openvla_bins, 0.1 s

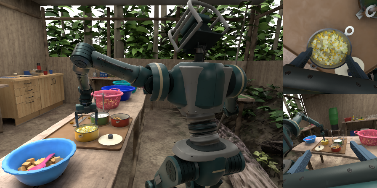R 339 -120 1196, -96 10 -24, -26 -28 92, 110. L -322 177 943, -2 98 20, 91 -7 42, 95. Base. Camera 459, 2 -98 -20

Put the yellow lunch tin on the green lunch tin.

128 128 128 128 128 128 255 128 135 129 128 128 128 219 128 128 128
